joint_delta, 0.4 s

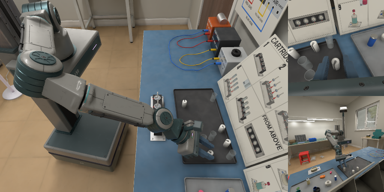R joints 60 83 56 81 34 -14 79, 757 -281 50, 81 -3 -58, -3 -100 0, 30. Torso joints 534. Base. Camera 617 -579 652, -18 63 -76, 97 22 -4

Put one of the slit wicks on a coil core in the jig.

R500524507491484491498500 B500500500
